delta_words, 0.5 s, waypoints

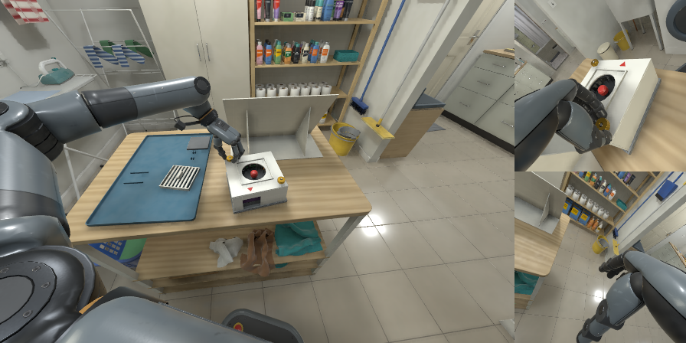R 488 140 133, 0 100 1, 25 -1 97, 96, tips 17 -13 122, 29 106 123, 6 107 125, -18 107 121. L -99 402 469, 1 100 0, -95 1 30, 20, tips 16 -27 124, 25 -64 124, 6 -63 124, -14 -43 56. Base. Head 15 45. Camera 511, 0 71 70, 100 0 0

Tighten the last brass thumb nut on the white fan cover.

R near 1t500500500i500500500m500500500r500500500 L up 1 near 1 tipnear 1 ccw 40 tipleft 1 open 7t500503499i500496500m500495500r500500500 B500500500
